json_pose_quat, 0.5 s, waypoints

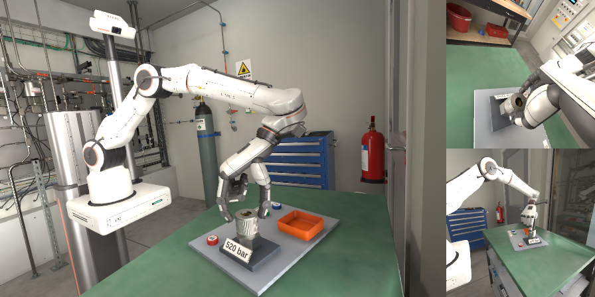R 627 62 116, 2 -1 -100, -78 -62 0, 39, tips 21 25 177, 21 108 178, 9 62 105, -14 57 94, -30 56 85. Base. Camera 915 -379 364, -60 79 -14, 80 59 -10
{"arm": {"position": [0.627, 0.062, 0.116], "rotation": [0.003, 0.900, -0.436, 0.010], "gripper": 0.039, "thumb": [0.021, 0.025, 0.177], "index": [0.021, 0.108, 0.178], "middle": [0.009, 0.062, 0.105], "ring": [-0.014, 0.057, 0.094], "little": [-0.030, 0.056, 0.085]}, "base": [0.000, 0.000, 0.000]}

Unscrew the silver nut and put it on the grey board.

{"arm": {"position": [0.626, 0.063, 0.114], "rotation": [-0.001, 0.602, -0.799, 0.001], "ring": [-0.014, 0.058, 0.094], "little": [-0.029, 0.056, 0.085]}}
